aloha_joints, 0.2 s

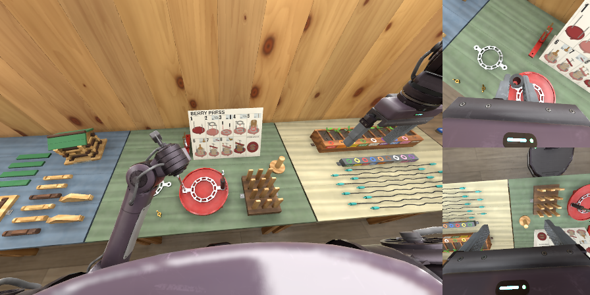R joints 11 135 -8 115 -73 42 113, 352 -441 473, 0 0 -100, 0 100 0, 110. L joints 5 12 -22 129 -39 -112 -94, 448 148 295, 49 27 -83, 48 -88 -1, 23. Torso joints 893. Base. Camera 129 -10 778, 61 -6 -79, -10 -99 0
[0.095, 0.203, -0.382, 2.244, -0.677, -1.959, -1.634, 0.21, 0.184, 2.364, -0.138, 1.999, -1.279, 0.739, 1.979, 1.00, 0.893, 0.000, 0.000, 0.000]

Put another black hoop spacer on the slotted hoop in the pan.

[0.088, 0.266, -0.419, 2.240, -0.694, -1.914, -1.552, 0.00, 0.185, 2.364, -0.138, 2.000, -1.279, 0.739, 1.979, 1.00, 0.893, 0.000, 0.000, 0.000]
